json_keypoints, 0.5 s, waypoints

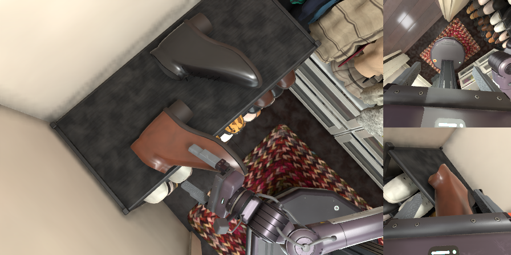R 515 -294 996, 81 -48 -34, -11 -68 72, 110. L 295 35 1169, 0 0 -100, 0 -100 0, 110. Camera 508 -280 1912, 1 -12 -99, -100 -7 -1
{"right": {"points": [418.1, -236.0, 1036.7, 522.2, -249.7, 949.6, 508.2, -338.2, 1043.3]}, "left": {"points": [295.3, 34.4, 1289.4, 295.0, -30.3, 1169.3, 294.9, 99.7, 1169.6]}}

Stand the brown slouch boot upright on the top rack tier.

{"right": {"points": [384.1, -191.9, 994.7, 459.7, -270.6, 912.9, 459.0, -296.6, 1039.9]}, "left": {"points": [295.2, 34.9, 1289.4, 295.0, -29.9, 1169.3, 295.0, 100.1, 1169.5]}}
